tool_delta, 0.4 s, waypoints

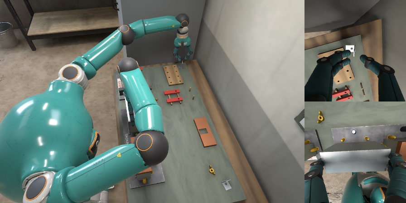R -76 702 510, 1 100 0, 19 0 -98, 126, tips 0 -80 142, 12 80 143, -12 80 143. L 192 768 931, 14 99 -3, 98 -14 -10, 22, tips 0 20 146, 12 -19 147, -12 -19 147. Base. Camera 854, 1 79 61, 100 -1 0

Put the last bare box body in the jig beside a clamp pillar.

R501500506502500500500t500526508i500479507m500476508 L500500500500500500501t500500500i500500500m500500500 B500500500
